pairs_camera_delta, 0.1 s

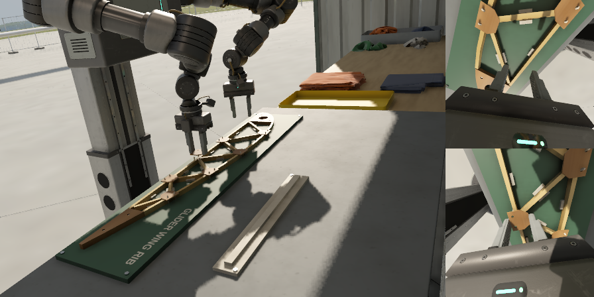R -79 5 1246, 13 92 36, 86 7 -51, 38. L 72 -130 1463, 13 93 36, -98 7 18, 46. Base. Camera 498, -13 -92 -36

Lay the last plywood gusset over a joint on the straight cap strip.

R: position x=+0 y=+3 z=+2 grip=-38 | L: position x=+0 y=+0 z=+0 | base forward=+0 left=+0 turn_left=+0.0
